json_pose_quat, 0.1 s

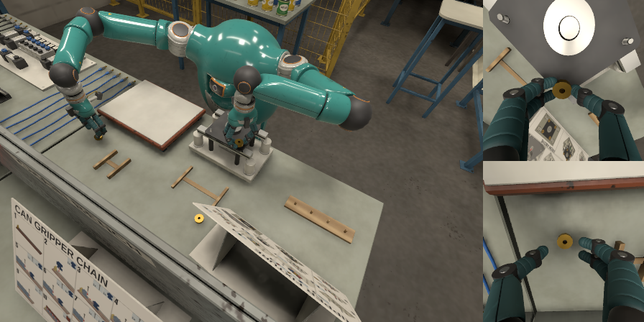R 496 -380 49, -1 0 -100, 14 99 0, 46, tips 0 -32 145, 12 31 147, -12 31 146. L 383 166 155, 0 0 -100, -66 75 0, 19, tips 0 18 145, 12 -17 146, -12 -18 146. Base. Camera 914 346 765, -59 -18 -79, -40 91 8
{"right": {"position": [0.496, -0.380, 0.049], "rotation": [0.005, -0.069, -0.998, 0.002], "gripper": 0.046, "thumb": [0.000, -0.032, 0.145], "index": [0.012, 0.031, 0.147], "middle": [-0.012, 0.031, 0.146]}, "left": {"position": [0.383, 0.166, 0.155], "rotation": [0.000, -0.351, 0.936, -0.001], "gripper": 0.019, "thumb": [0.000, 0.018, 0.145], "index": [0.012, -0.017, 0.146], "middle": [-0.012, -0.018, 0.146]}, "base": [0.000, 0.000, 0.000]}

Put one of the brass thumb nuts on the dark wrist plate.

{"right": {"position": [0.494, -0.380, 0.032], "rotation": [0.002, -0.073, -0.997, 0.005], "gripper": 0.040, "thumb": [0.000, -0.027, 0.144], "index": [0.012, 0.026, 0.146], "middle": [-0.012, 0.027, 0.146]}, "left": {"rotation": [0.000, -0.352, 0.936, 0.000], "gripper": 0.005, "thumb": [0.000, 0.015, 0.144], "index": [0.012, -0.016, 0.145], "middle": [-0.012, -0.016, 0.145]}}
